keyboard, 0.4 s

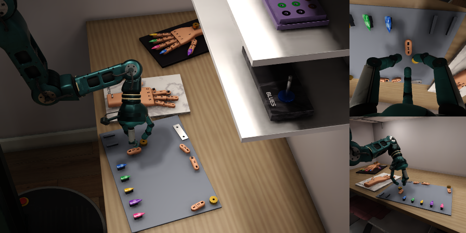R -118 1315 1172, 8 100 -3, 13 2 99, 31, tips 0 -24 152, 21 12 152, -21 12 152. Base. Camera 1389, 0 72 70, 100 0 0

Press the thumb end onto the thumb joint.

> a1 f19 s2 q1 j7
